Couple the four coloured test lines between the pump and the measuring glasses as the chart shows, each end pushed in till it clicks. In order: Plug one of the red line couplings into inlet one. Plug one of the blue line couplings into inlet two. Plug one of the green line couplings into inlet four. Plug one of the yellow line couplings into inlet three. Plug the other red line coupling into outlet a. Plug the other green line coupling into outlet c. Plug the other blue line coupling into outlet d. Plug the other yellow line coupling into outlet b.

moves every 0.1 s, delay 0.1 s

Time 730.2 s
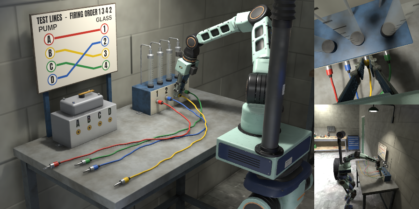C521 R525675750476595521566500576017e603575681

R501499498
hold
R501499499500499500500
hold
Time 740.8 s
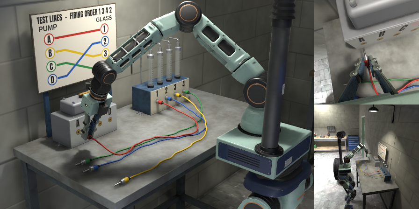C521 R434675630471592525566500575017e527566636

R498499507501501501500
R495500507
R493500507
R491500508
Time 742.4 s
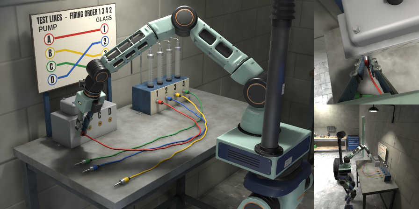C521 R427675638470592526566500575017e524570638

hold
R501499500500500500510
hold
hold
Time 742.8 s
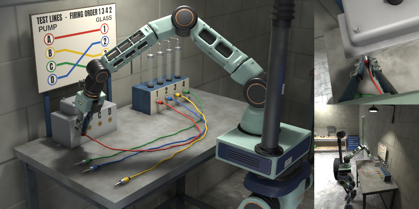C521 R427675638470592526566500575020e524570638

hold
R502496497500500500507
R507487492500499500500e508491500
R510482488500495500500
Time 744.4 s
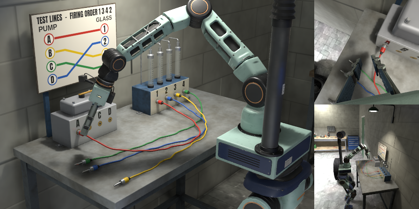C521 R434665621461592502501498600034e537564649

R502503486500482499500
R502504486499482499500
R502505487499482500500
R502506488500482500500e497519515
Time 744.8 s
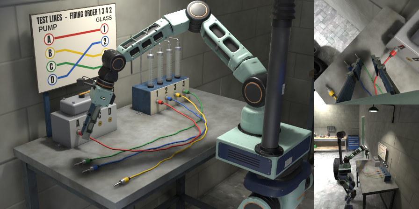C521 R436667614463592489470499595034e536568654

R503507487500482500500
R502509488500482500500
R502510490500482500500
R502512491500484500500
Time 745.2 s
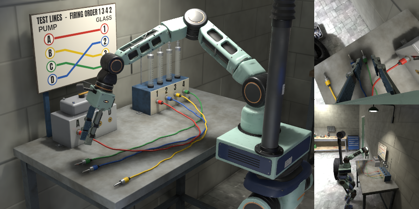C521 R437669609466592481448499585034e535576660

R502513493500489500500
R501511494500495500500
R501506497500498500500
hold
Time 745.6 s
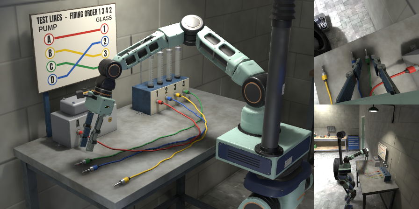C521 R437675606470592476434499575034e532582662

hold
hold
R499508500500502499500
R498518500500505499500
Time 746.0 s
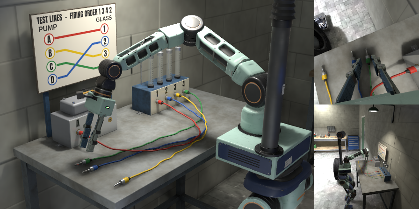C521 R437675606471592476434499575034e532583662

R497525499500506499500e491508496
R497527499500505499500e490511497
R498523500e491510497
R499515500e495506498
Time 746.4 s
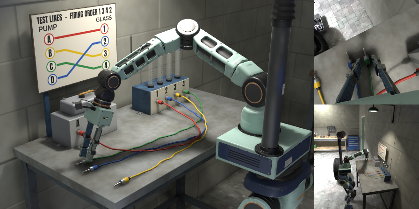C521 R436685605471593478439500579034e528586661

R500507500e498503499
Re499501500
hold
R500502499500500499490
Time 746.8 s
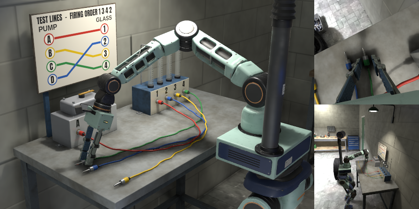C521 R436688605470593478440500580034e527588660

R500502499500500499490
R500502499500500500490
R501502499500500500471
hold
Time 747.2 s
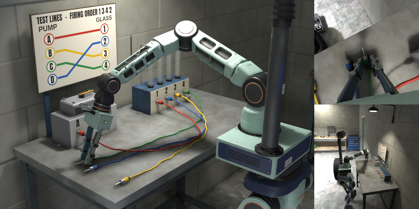C521 R436688605470593478440499580024e527588660

hold
hold
hold
hold
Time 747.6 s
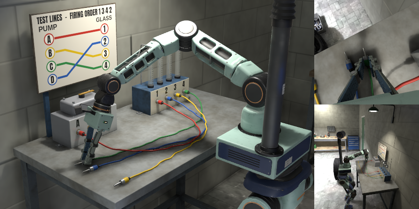C521 R436688605471593478440500580017e527588660

hold
R500488501500502500500
R500476501500505500500
R500470500500511500500
R500473500500516500500e507475488
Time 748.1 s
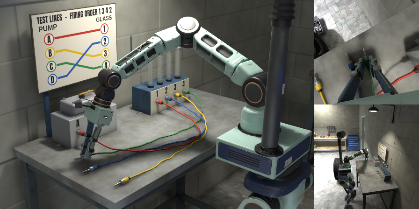C521 R436682605469593480444500583017e529584659

R500476500500518499500
R500478500500519499500
R501481501500519500500
R503484504500519500500
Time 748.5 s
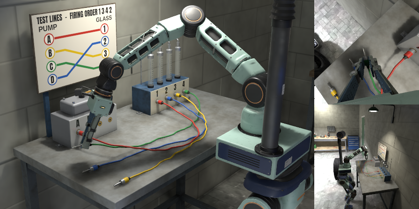C521 R436672606465593489469500595017e531573653

R508487509500519500500
R513490515500519499500
R519493522500520499500e517479492
R523495527500519500500e520480494
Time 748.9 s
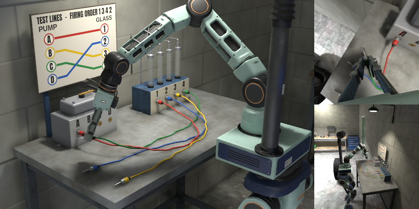C521 R440666610463593499498500600017e536562646

R526498530500519500500e521480493
R526499531500519499500e519482492
R525500532501519499500e517485493
R523501533501520499500
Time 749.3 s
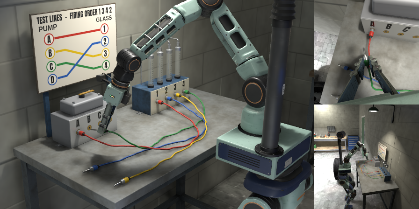C521 R451665624464593510527500596017e545553643

R518504537500520499500
R511508540500519499500
R502514540500519499500
R494517536500517500500
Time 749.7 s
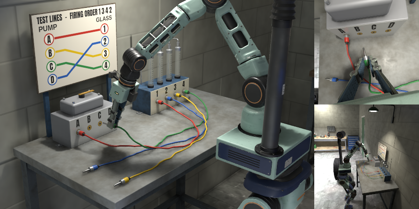C521 R458667640469593520554500584017e549550641

R488518528501512500500
R487516520501506500500
R491509510e492510507
R497503503
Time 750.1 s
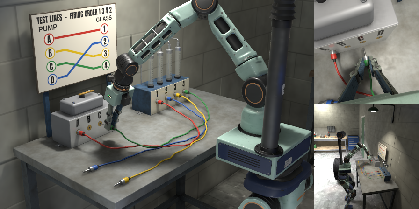C521 R453675651474593525566499575017e542556644

hold
hold
R498500503
R497499506500500501500
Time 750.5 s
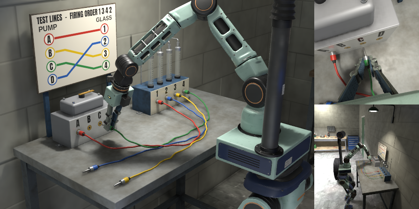C521 R453675651473593525566499575017e542557645

R495499507
R494500506
R492500507
R491500509
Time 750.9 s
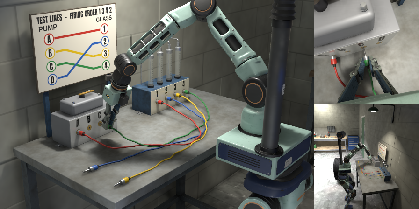C521 R451675654472593525566500575017e541558647

R488498511
R488497510
R486496512
R487496512
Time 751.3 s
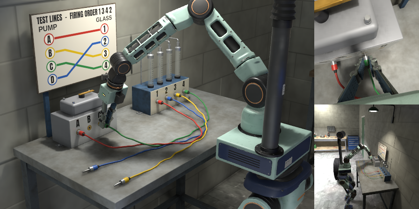C521 R447675657474594524566499575017e539562649

R486496513
R487497511
R496498503
R500499500
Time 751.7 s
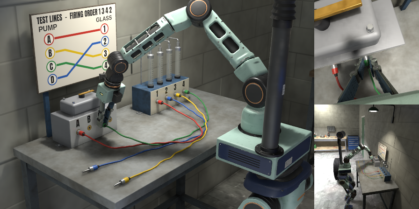C521 R445675659474594523566499575017e538564650

R501499499
hold
hold
R501499500500500500510
hold
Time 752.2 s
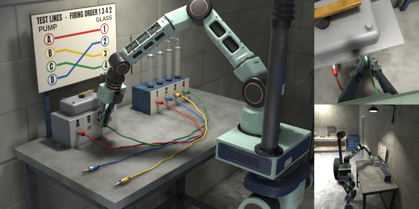C521 R445675659472593524566500575017e539562649

hold
hold
R502495496500500500507
R507485489500499500500e509489496
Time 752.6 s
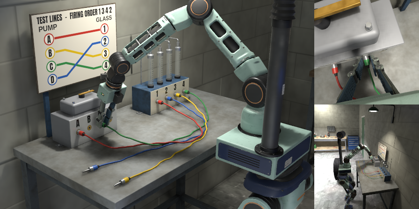C521 R446675659472593524566500575027e539562649

R510479482501495500500e515485496
R509480477501488500500e517485497
R506485474500482500500
R503490473500480500500
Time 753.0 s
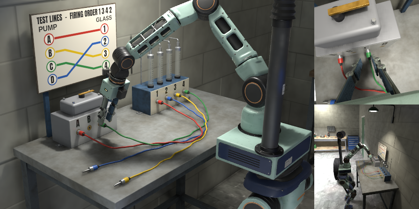C521 R449668652470593523559499581034e544557647

R501494473500481499500
R499498472499481499500
R498500472499481500500
R497501473500481500500
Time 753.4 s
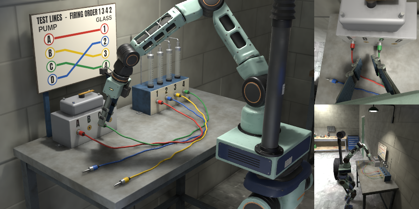C521 R450664640465593513533499594034e548555648

R497501473500481500500
R497501473500480500500
R497501473500481500500e497511512
R497502472500481500500
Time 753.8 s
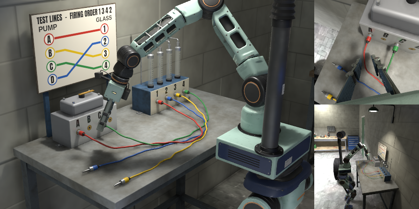C521 R448665628463593503504499600034e547557651

R497501472499481500500
R498501472499481500500
R498502473500481500500
R497502473500480500500
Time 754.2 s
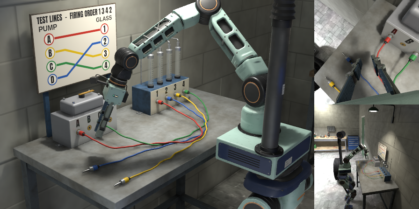C521 R447665616464593492476499597034e545562655

R497503473500480500500
R498506473500481500500
R498509473500481501500
R498512475499481501500e484524507
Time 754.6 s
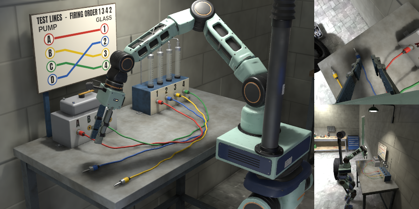C521 R446667606467593483452499587034e539569658

R499515478499485500500e484523505
R499517483500492500500e486515499
R500513488500496500500
R501506494
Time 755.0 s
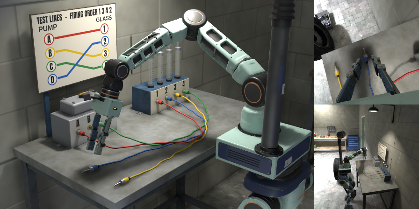C521 R445673595472593475431499573034e533577659

hold
hold
R500500500
R499505500500501500500
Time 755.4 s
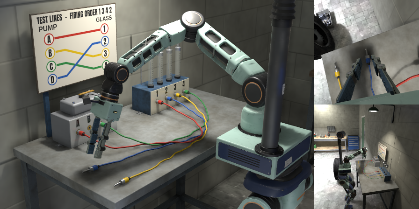C521 R446675593473593475430499572034e532578659

R499513500500503500500
R498521500500504500500
R498526500500504500500
R498525499500503500500
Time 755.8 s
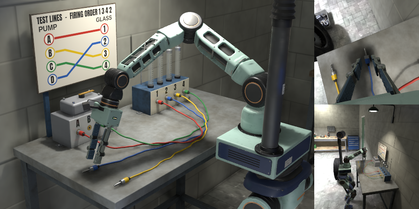C521 R445682593472593476433499575034e530579658

R498519499
R499511499
R500504500
hold
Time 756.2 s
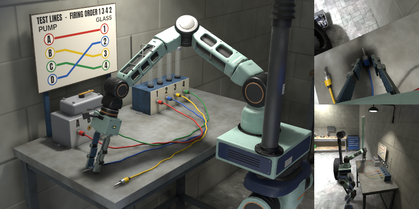C521 R445688593472593476435499576034e527582656

hold
R500502500501500499490
R500502500501500499490
R500502500500500500490
R500502501500500501471
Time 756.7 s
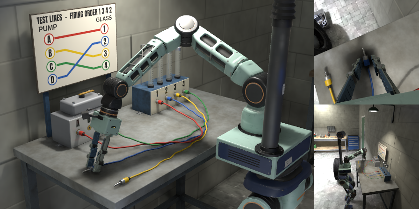C521 R445688593472593477435499576033e527582656

hold
hold
hold
hold
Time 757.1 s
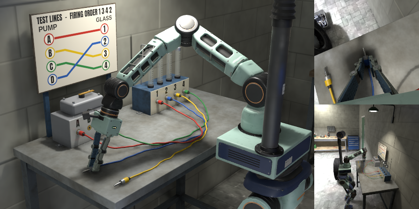C521 R445688593472593476435499576017e527582656

hold
hold
R499489501500502499500e503496500
R499477502500505499500e507489499
R498472501500510500500e509480493
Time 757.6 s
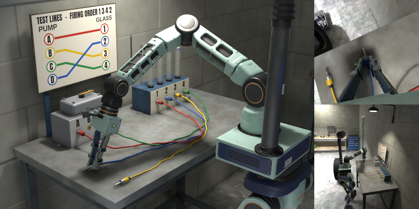C521 R444685593472593477436500577017e527581656

R498474502500515500500e508475487
R496477503500518500500e507475484
R495479504500518500500e505478483
R495482505500518499500e504481483
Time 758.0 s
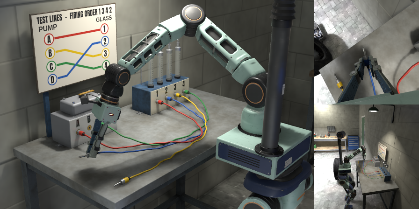C521 R443675594468593483453500588017e531571651

R496484508501519499500e505483484
R500486513500519500500e508483487
R505489520500518500500
R513492528500518500500
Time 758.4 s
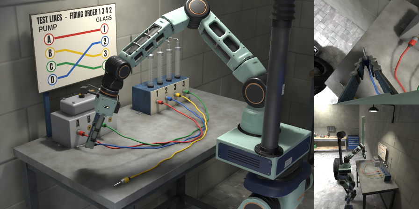C521 R442668599464593494483500598017e534564645

R519494535500518499500
R524496540500518499500
R527499543501519499500e526482499
R529500543501519499500e525483499
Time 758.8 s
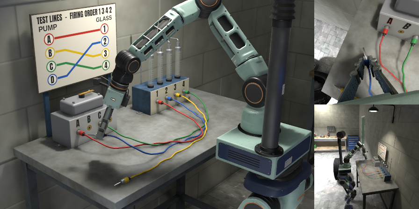C521 R450665612464593502507500600017e543554643

R530500544500518499500e525484497
R527500544500518499500e522487497
R524502546500518499500e518491499
R517505548500518499500e510496502
